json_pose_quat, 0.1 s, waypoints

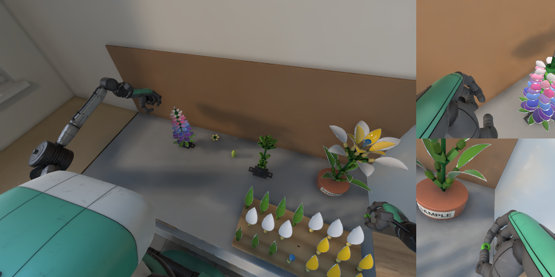R 543 -594 28, 8 30 -95, 97 -23 1, 3, tips 17 34 106, 18 58 108, 6 44 63, -10 41 57, -22 41 51. L 655 318 197, -6 -32 -95, -98 20 0, 12, tips 18 -28 107, 17 -66 107, 7 -44 74, -10 -41 66, -21 -39 60. Base. Camera 157 -228 761, 56 32 -76, 39 -91 -10
{"right": {"position": [0.543, -0.594, 0.028], "rotation": [0.094, -0.774, -0.613, -0.126], "gripper": 0.003, "thumb": [0.017, 0.034, 0.106], "index": [0.018, 0.058, 0.108], "middle": [0.006, 0.044, 0.063], "ring": [-0.010, 0.041, 0.057], "little": [-0.022, 0.041, 0.051]}, "left": {"position": [0.655, 0.318, 0.197], "rotation": [0.127, 0.626, -0.763, 0.104], "gripper": 0.012, "thumb": [0.018, -0.028, 0.107], "index": [0.017, -0.066, 0.107], "middle": [0.007, -0.044, 0.074], "ring": [-0.010, -0.041, 0.066], "little": [-0.021, -0.039, 0.060]}, "base": [0.000, 0.000, 0.000]}

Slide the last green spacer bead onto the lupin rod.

{"right": {"position": [0.522, -0.557, 0.119], "rotation": [0.095, -0.773, -0.613, -0.129], "gripper": 0.000, "thumb": [0.018, 0.039, 0.103], "index": [0.020, 0.051, 0.104], "middle": [0.006, 0.045, 0.063], "ring": [-0.010, 0.042, 0.056], "little": [-0.021, 0.041, 0.051]}, "left": {"position": [0.655, 0.318, 0.198], "rotation": [0.126, 0.623, -0.765, 0.098], "thumb": [0.019, -0.028, 0.107], "index": [0.018, -0.066, 0.108], "middle": [0.007, -0.043, 0.073], "ring": [-0.010, -0.041, 0.065], "little": [-0.022, -0.039, 0.059]}, "base": [0.000, 0.000, 0.001]}
